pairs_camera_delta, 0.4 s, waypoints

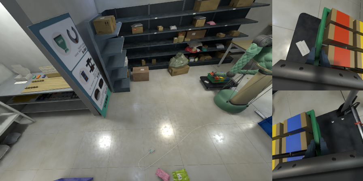R 2200 -380 2342, -3 22 97, 100 8 1, 18. L 1842 -327 2339, 23 22 95, 97 -15 -20, 17. Base. Camera 1937, -9 -68 -72

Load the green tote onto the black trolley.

R: position x=-8 y=+19 z=+16 rotation rx=-0.2 ry=-1.5 rz=+0.5 grip=-18 | L: position x=+13 y=+15 z=+16 rotation rx=+0.2 ry=+1.5 rz=+0.4 grip=-17 | base forward=+0 left=+0 turn_left=+0.0
